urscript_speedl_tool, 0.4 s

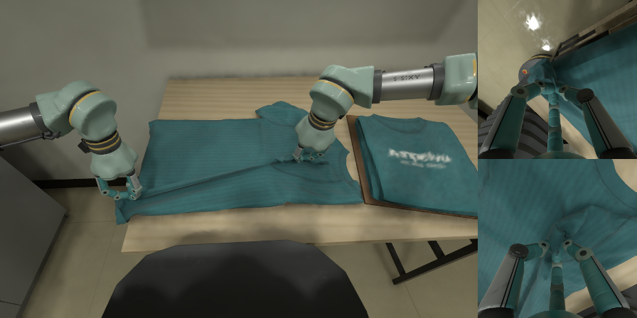R 181 485 415, -1 99 16, 14 16 -98, 2, tips 0 -14 146, 5 2 148, -7 3 147. L -268 492 301, 1 99 -13, -5 14 99, 1, tips 0 3 146, 9 -7 142, -5 -10 146. Base. Head -3 50. Camera 538, 0 77 64, 100 0 0

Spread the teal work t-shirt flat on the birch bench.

speedl(in_tool([-0.001, 0.032, -0.004, 0.00, 0.00, 0.00]), a=5) # right
rq_move(170) # right
set_thumb([0.000, 0.000, 0.000]) # right
set_index([0.000, 0.000, 0.000]) # right
set_middle([0.000, 0.000, 0.000]) # right
speedl(in_tool([0.001, -0.031, 0.004, 0.00, 0.00, 0.00]), a=5) # left
rq_move(182) # left
set_thumb([0.000, 0.000, 0.000]) # left
set_index([0.000, 0.000, 0.000]) # left
set_middle([0.000, 0.000, 0.000]) # left
set_base([0.034, 0.000, 0.000])
set_head([0.00, 0.00])
